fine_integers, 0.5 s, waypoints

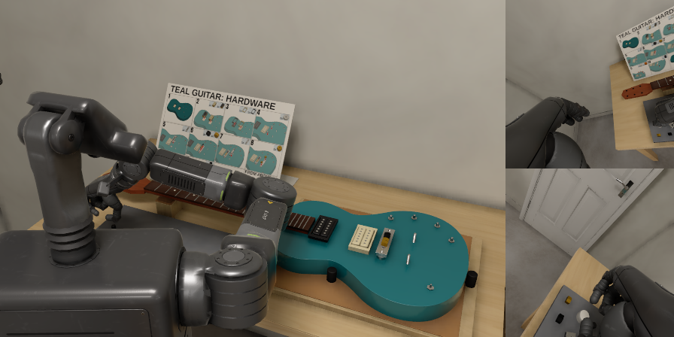R 471 121 92, 4 9 -100, 40 91 10, 11, tips 18 28 106, 18 65 107, 6 43 74, -10 40 66, -22 39 60. L 389 271 459, 1 -1 -100, -100 0 -1, 96, tips 15 12 123, 21 -106 124, 4 -106 125, -13 -107 122, -28 -104 102. Base. Camera -529 -263 817, 86 2 -51, 1 -100 -2
47149,12063,9175,6451,30531,1497,1069,1788,2844,10642,1777,6496,10741,623,4331,7412,-1008,3994,6595,-2157,3944,5950,38945,27119,45947,22193,-22204,168,9600,1502,1199,12308,2111,-10567,12423,402,-10621,12530,-1256,-10689,12155,-2816,-10438,10222,0,0,0

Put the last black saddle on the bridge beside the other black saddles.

47342,13802,2200,6457,30475,1605,1059,1781,2840,10642,1776,6465,10728,621,4320,7415,-1023,4008,6534,-2105,3928,5940,38949,27009,45977,22198,-22213,157,9600,1502,1196,12309,2111,-10564,12424,402,-10618,12530,-1256,-10691,12154,-2816,-10436,10223,-3,1,2
